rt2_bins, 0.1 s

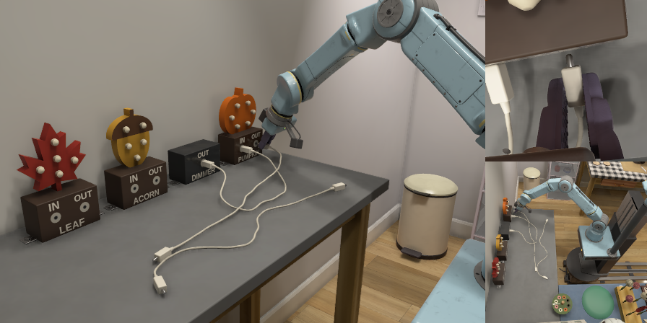R 732 -187 847, 49 -1 -87, -1 -100 1, 13. Camera 36 787 1222, 58 -74 -34, -78 -62 0

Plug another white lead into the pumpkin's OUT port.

0 131 128 129 128 128 128 255
